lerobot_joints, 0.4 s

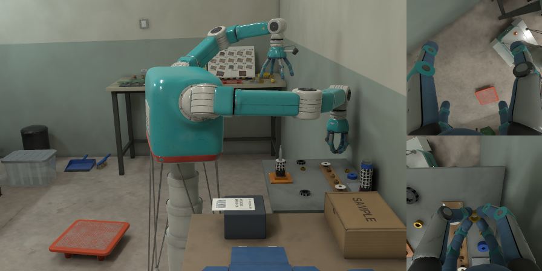R joints 85 32 -74 64 -92 86 -72, 576 -145 58, 0 -1 -100, 49 -87 1, 13, tips 0 -13 122, 14 0 123, 0 14 123, -13 0 122. L joints 112 66 -85 87 -65 98 -45, 489 275 295, 0 0 -100, 0 -100 0, 126, tips 0 73 123, 73 0 123, 0 -73 123, -73 0 123. Torso joints 378. Base. Camera -206 -1588 583, 18 95 -28, 98 -19 -4
{"right_j1.pos": 84.7, "right_j2.pos": 32.5, "right_j3.pos": -73.9, "right_j4.pos": 63.5, "right_j5.pos": -92.0, "right_j6.pos": 86.4, "right_j7.pos": -71.8, "right_grip.pos": 10, "right_thumb_x.pos": 0.0, "right_thumb_y.pos": -12.8, "right_thumb_z.pos": 122.1, "right_index_x.pos": 13.6, "right_index_y.pos": 0.0, "right_index_z.pos": 122.5, "right_middle_x.pos": 0.0, "right_middle_y.pos": 13.9, "right_middle_z.pos": 122.6, "right_ring_x.pos": -12.9, "right_ring_y.pos": 0.0, "right_ring_z.pos": 122.3, "left_j1.pos": 112.0, "left_j2.pos": 66.1, "left_j3.pos": -85.1, "left_j4.pos": 86.7, "left_j5.pos": -64.8, "left_j6.pos": 98.0, "left_j7.pos": -45.4, "left_grip.pos": 100, "left_thumb_x.pos": 0.0, "left_thumb_y.pos": 72.7, "left_thumb_z.pos": 123.1, "left_index_x.pos": 72.8, "left_index_y.pos": 0.0, "left_index_z.pos": 123.1, "left_middle_x.pos": 0.0, "left_middle_y.pos": -72.8, "left_middle_z.pos": 123.1, "left_ring_x.pos": -72.8, "left_ring_y.pos": 0.0, "left_ring_z.pos": 123.1, "t1.pos": 377.7, "forward.pos": 0.0, "left.pos": 0.0, "turn_left.pos": 0.0}

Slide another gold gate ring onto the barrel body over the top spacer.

{"right_j1.pos": 84.3, "right_j2.pos": 49.3, "right_j3.pos": -70.4, "right_j4.pos": 96.0, "right_j5.pos": -88.0, "right_j6.pos": 90.5, "right_j7.pos": -60.1, "right_grip.pos": 0, "right_thumb_x.pos": 0.0, "right_thumb_y.pos": -5.2, "right_thumb_z.pos": 118.3, "right_index_x.pos": 1.5, "right_index_y.pos": 0.0, "right_index_z.pos": 116.4, "right_middle_x.pos": 0.0, "right_middle_y.pos": 1.9, "right_middle_z.pos": 116.5, "right_ring_x.pos": -1.5, "right_ring_y.pos": 0.0, "right_ring_z.pos": 116.5, "left_j1.pos": 112.0, "left_j2.pos": 66.1, "left_j3.pos": -85.2, "left_j4.pos": 86.7, "left_j5.pos": -64.9, "left_j6.pos": 98.0, "left_j7.pos": -45.4, "left_grip.pos": 100, "left_thumb_x.pos": 0.0, "left_thumb_y.pos": 72.7, "left_thumb_z.pos": 123.1, "left_index_x.pos": 72.8, "left_index_y.pos": 0.0, "left_index_z.pos": 123.1, "left_middle_x.pos": 0.0, "left_middle_y.pos": -72.8, "left_middle_z.pos": 123.1, "left_ring_x.pos": -72.8, "left_ring_y.pos": 0.0, "left_ring_z.pos": 123.1, "t1.pos": 377.7, "forward.pos": 0.0, "left.pos": 0.0, "turn_left.pos": 0.0}
